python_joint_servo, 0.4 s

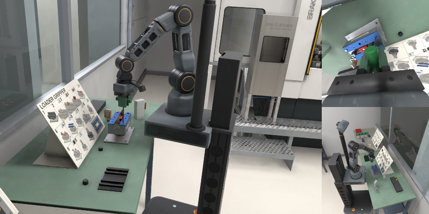R joints -44 2 134 0 44 -135, 281 212 1062, 0 0 -100, 2 100 0, 17. Torso joints 591. Base. Camera -263 1348 1516, 28 -89 -34, -94 -32 6
arm.servo_j([-0.767, 0.030, 2.343, -0.007, 0.767, -2.354])
arm.gripper.move(0.017)
torso.move(0.591)
base.move(0.000, 0.000, 0.000)

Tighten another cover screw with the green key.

arm.servo_j([-0.769, 0.040, 2.334, -0.006, 0.770, -1.457])
arm.gripper.move(0.000)
